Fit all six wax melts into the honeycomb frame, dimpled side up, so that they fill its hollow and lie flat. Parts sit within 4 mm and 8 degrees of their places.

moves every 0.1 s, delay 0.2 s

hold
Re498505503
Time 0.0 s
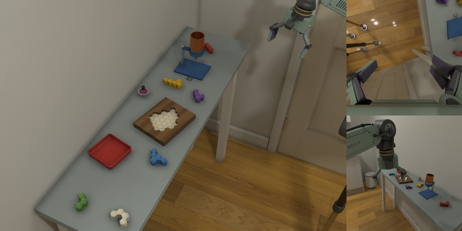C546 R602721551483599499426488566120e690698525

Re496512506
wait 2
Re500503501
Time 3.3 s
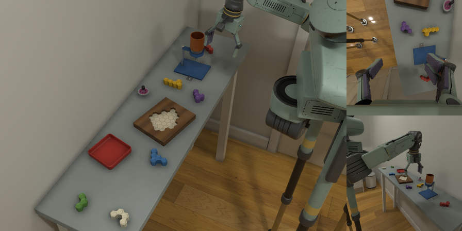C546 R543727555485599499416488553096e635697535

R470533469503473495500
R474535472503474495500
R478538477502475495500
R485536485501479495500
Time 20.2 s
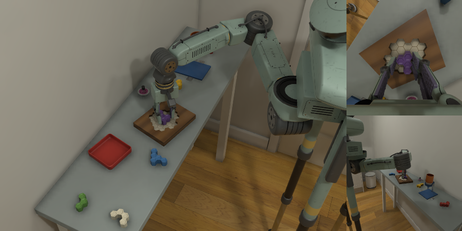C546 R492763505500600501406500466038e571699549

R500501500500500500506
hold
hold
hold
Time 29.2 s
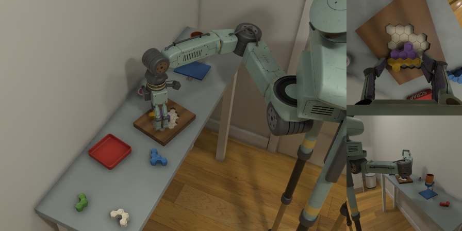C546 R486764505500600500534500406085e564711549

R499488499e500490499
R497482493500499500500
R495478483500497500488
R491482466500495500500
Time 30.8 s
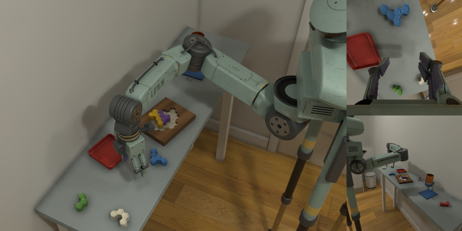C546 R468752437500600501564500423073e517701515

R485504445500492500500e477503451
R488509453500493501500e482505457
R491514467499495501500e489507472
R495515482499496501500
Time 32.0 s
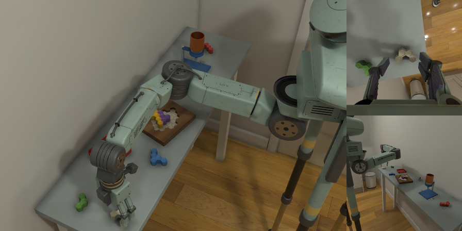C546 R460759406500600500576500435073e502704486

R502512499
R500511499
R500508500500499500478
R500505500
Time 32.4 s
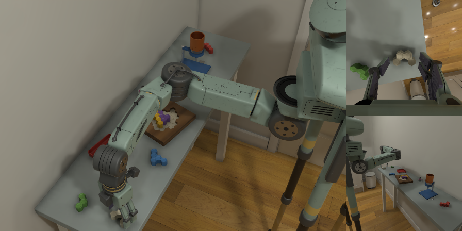C546 R461764405500600500576500435073e501707486

R500503500500500500500
hold
hold
R500495500
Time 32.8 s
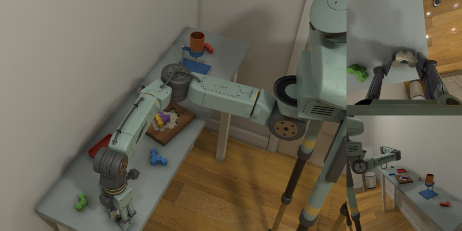C546 R461766405500600500576500435059e501708486

R500487500
R501475503e503486502
R503467508500501500500e505480505
R509468527500504500500e511483524
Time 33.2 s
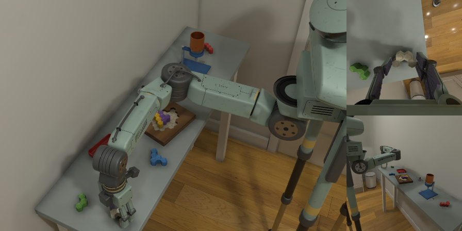C546 R461762405500600500576500435058e501707486

R516475546500507500500e519488544
R520487560500508499500e526492555
R522495563500509499500e530496555
R522500564500509499500e535501556
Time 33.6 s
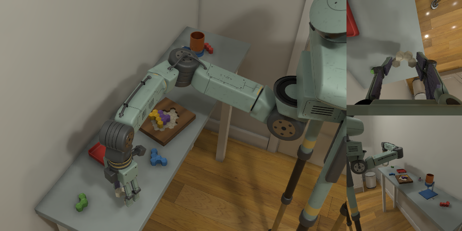C546 R466751419499600500572500430058e506700496

R523501566501509499500e540502555
R523501565501509499500e542501548
R523500564501510499500e546503546
R523500566500510499500e550505543
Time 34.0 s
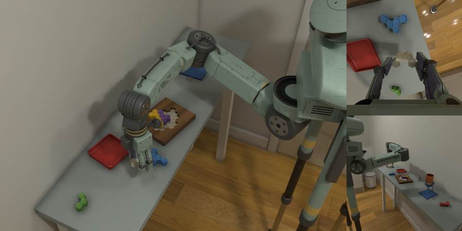C546 R475750445500600500562500422058e520700519

R523500566500509499500e553506539
R522501564500509499500e554507534
R522501565501509500500e557506530
R522501565501509500500e555507524
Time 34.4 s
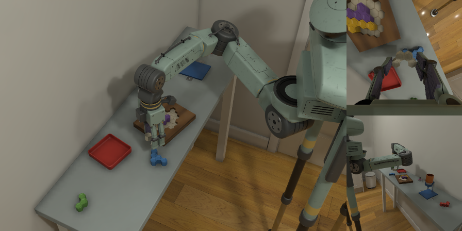C546 R484750472500600500551500414058e541701537

R521502560501509499500e551509519
R518507550500508499500e543508513
R514511539500506500500
R508513524501504500500
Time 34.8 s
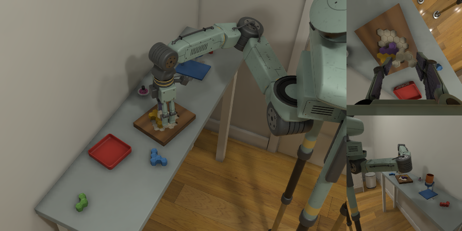C546 R492751495500600500541500409058e564705548

R503512511
R501507503501501500500
hold
R500500500
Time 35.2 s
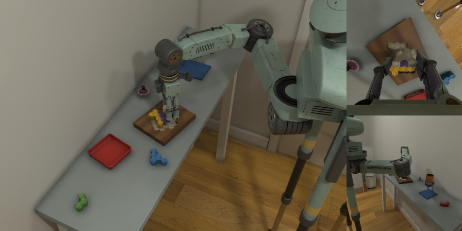C546 R496756506500600500535500406058e573708551

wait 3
R500501499
R500503499
R500505500
R500506500
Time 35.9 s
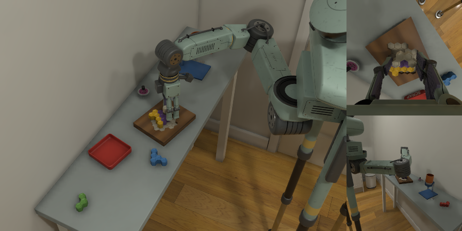C546 R496756507500600501535501406058e574709551

R500508500
R500509500
R500509500
R500508500
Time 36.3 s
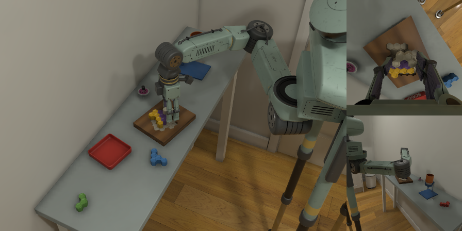C546 R496759506500600501535501406058e574710551

R500507500
R500505500
R500503500
hold
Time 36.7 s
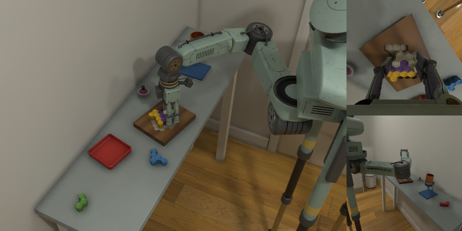C546 R496762506500600501535501406058e574712551

hold
R500500500500500500510
R500500500500500500506
hold
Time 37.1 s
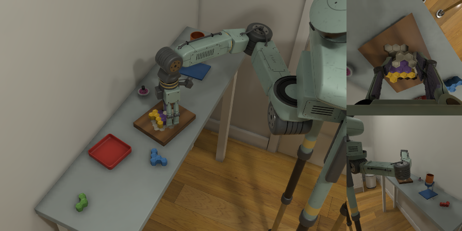C546 R496763506500600500535500406058e574713551

hold
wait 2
R500497500
R500493500
R500489501
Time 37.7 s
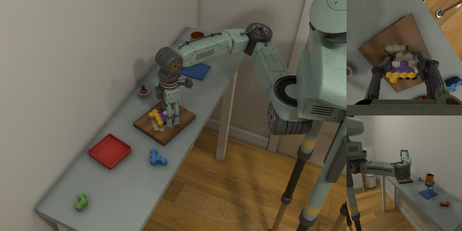C546 R496763506500600500535500406064e574713551

R500487499
R498483489500497500500e492486497
R495480477500493500500
R492485461500486500500
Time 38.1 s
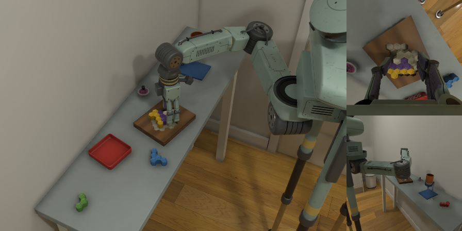C546 R496758506500600500535500406064e574711551

R489492448500481500500
R488497439500478499500e450495484
R487499437500477500500e448493479
R488502438500477500500e449496476
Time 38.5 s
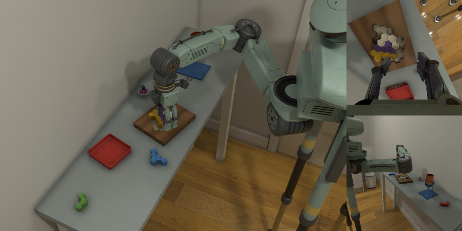C546 R492752488500600501554501416064e562707548

R489504441499478500500e451499473
R490509451499481500500e460503476
R492513463499485500500e470505480
R496514480499490500500
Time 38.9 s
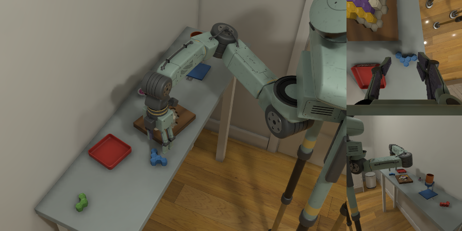C546 R488753463500600501578500437064e541705538

R498512492499494500500
R500507498
hold
hold
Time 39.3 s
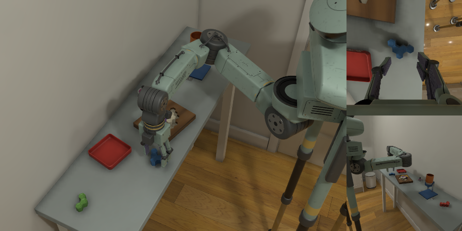C546 R486759455501600500586500448064e532707532

hold
R500504500
R500508500
R501511499500499500500
R501512499
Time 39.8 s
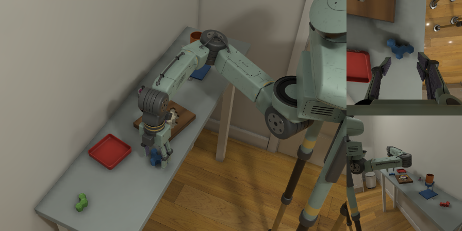C546 R486760455500600500586500448064e532708533

R500510500
R500508500500500500476
R500505500
R500503500
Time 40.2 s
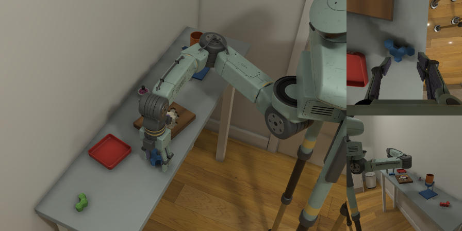C546 R486764455500600500586500449064e532710533

hold
hold
hold
hold
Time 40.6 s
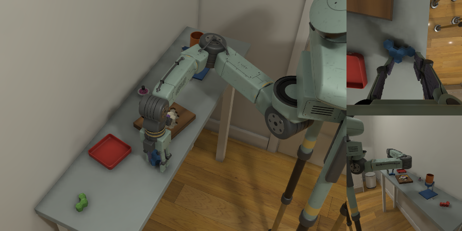C546 R486766455500600500586500449049e532711533

hold
R500495500
R500488501
R500476503500501500500
R501467506500504500500e505480500
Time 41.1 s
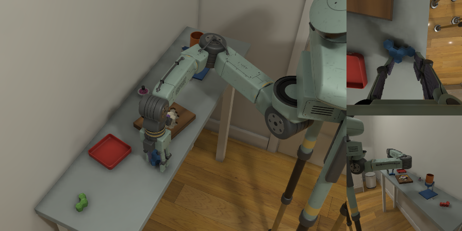C546 R486765455500600500586500449048e532711533

R502470514500515500500
R503479522500526500500
R504488527500533500500
R504493529500535500500e525489513
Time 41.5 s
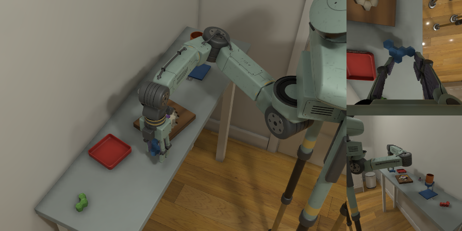C546 R487755457500600500584500445048e535705534

R505497530501537500500e526489513
R505499530501536499500e526490512
R504500529500535499500e525493511
R504500530500536500500e527494511
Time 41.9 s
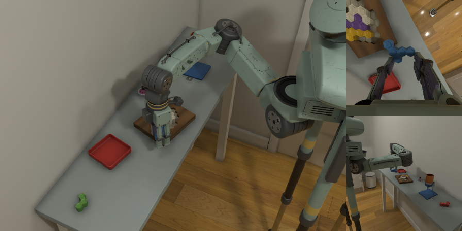C546 R488750470500600500543500410048e545701540

R504499530500536500500e526493509
R505500530501536500500e526493508
R504500530501536500500e525493507
R504500529500535500500e524493506
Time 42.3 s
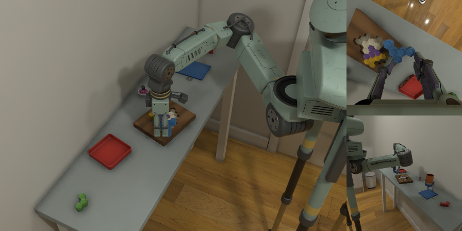C546 R490750482500600500493500400048e556698544

R504500530500536500500e524492505
R505500530500535500500e523494504
R504500529501535500500e522493503
R504500529501535500500e521492502
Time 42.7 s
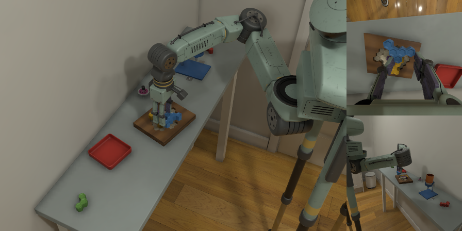C546 R492750495500600500444500417048e566695546

R504501530501535500500e520492501
R505502530500536500500e520493501
R504503529500536501500e518494500
R504505526500533501500e515496500
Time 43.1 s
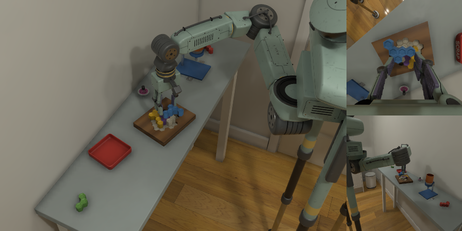C546 R494750507500600501411501455048e574692547

R503509521500528500500e511497500
R502511514500522500500
R501510508501516500500
R501506503501510500500
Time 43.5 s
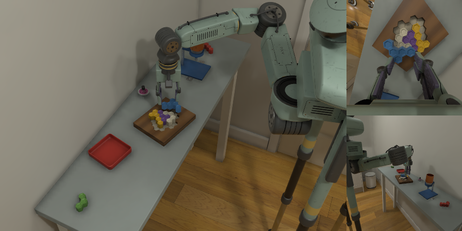C546 R495753518500600500400500501048e581690547

R501503500500504500500
hold
hold
hold
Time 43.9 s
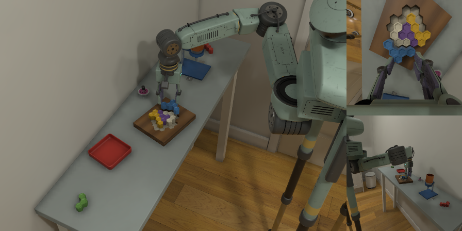C546 R496756520500600501402500518048e582690547

R499501500
R499503500
R500505500
R500506500
R500507500
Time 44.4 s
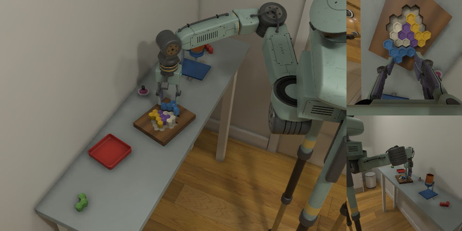C546 R496756520500600500402500517048e582691548

R500509500
R500509500
R500509500
R500507500
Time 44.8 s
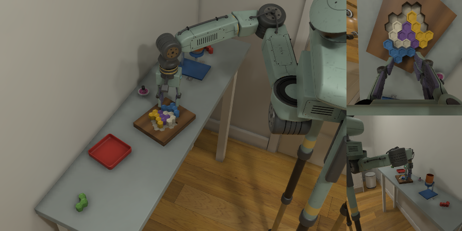C546 R496760520500600500402500517048e581692548

R500505500
hold
hold
R500500500
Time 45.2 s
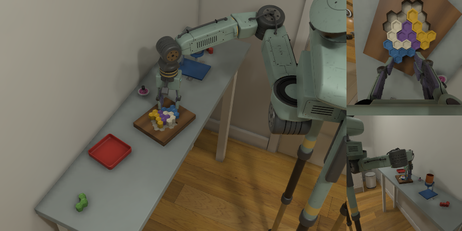C546 R496762520500600500402500517048e581694549

hold
R500500500500501500510
R500500500500501500506
R500500500500500500500
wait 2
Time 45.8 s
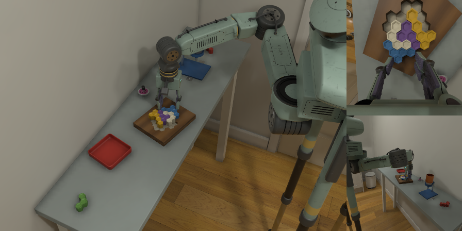C546 R496763520500600500402500518054e581694549

hold
R500497500
R500493500
R500489500e502493498
R502487501e503491497
R508484506e511492498
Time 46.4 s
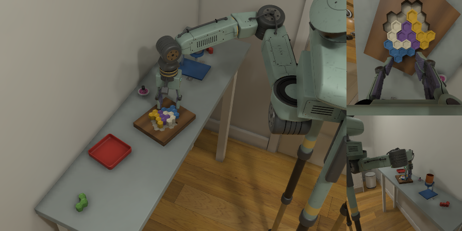C546 R496761520500600500402500518054e581693548

R517481513e522492498
R531485523500499500500
R543492530500498500500
R550497536500498500500
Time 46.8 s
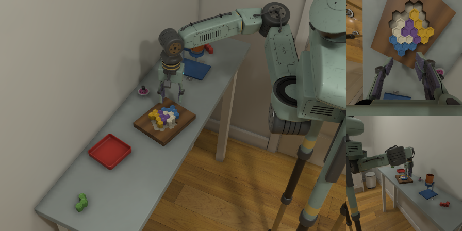C546 R499755522500600500402500518054e586690548

R552499537500498499500e557506491
R552500538500498499500e555505487
R552501538
R550501540500498499500
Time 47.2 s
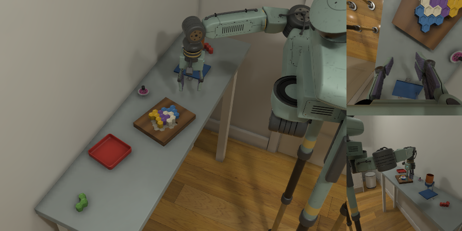C546 R518752537499600501401499515054e609692546

R548500543500498499500
R543500549500498499500e531508486
R537500553e519506491
R526500557500498499500e505506499
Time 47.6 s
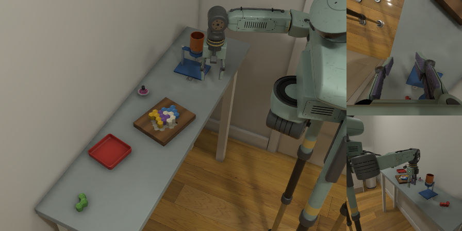C546 R537753551500600500401500512054e629697539

R516500562e491506507
R501501563501498500500e477505514
R489501564501498500500e465504519
R479500562e454504522
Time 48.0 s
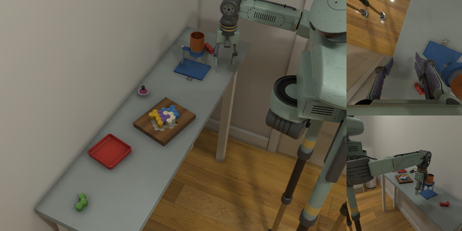C546 R551752577500600499400500510054e632700538

R472500559501498499500e446504521
R470502556e440505519
R471504553502498500500e439505515
R476509544e446507510
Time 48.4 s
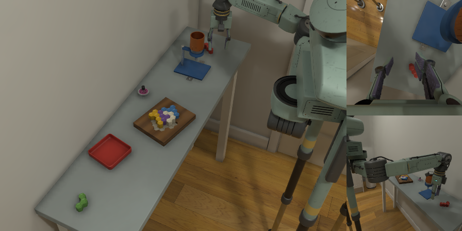C546 R545753602500600499400500507054e615702547

R481513533502499500500
R488514519
R493511508
R496507502
